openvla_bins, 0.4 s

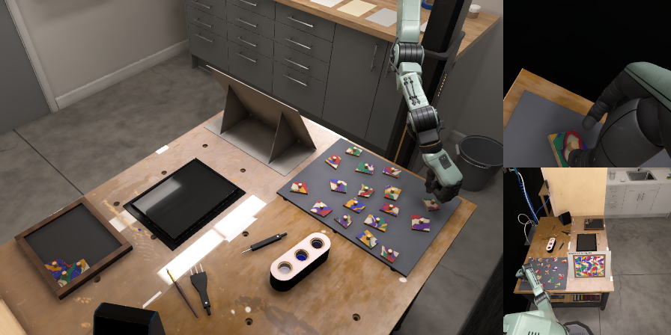R 592 84 1302, -1 71 70, 57 58 -58, 17, tips 19 31 149, 20 81 150, 8 53 89, -13 48 80. Base. Camera 1027, 0 -72 -69

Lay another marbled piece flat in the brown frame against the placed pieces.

128 131 129 127 128 128 37 128 129 128 128 128 128 128 128 128 128 128 128 128 128 128
